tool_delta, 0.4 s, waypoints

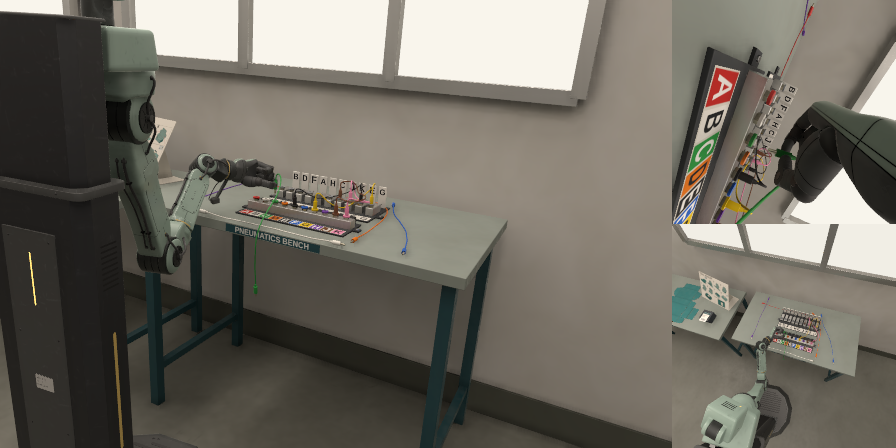R -164 438 1744, 97 24 -1, 2 -3 100, 0, tips 20 43 128, 25 66 130, 8 54 76, -13 52 67. Base. Camera 1400, 2 31 95, 100 -7 0

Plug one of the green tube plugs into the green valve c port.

R508500502496501499501t504507497i501493496m500501499r500500500 B500500500
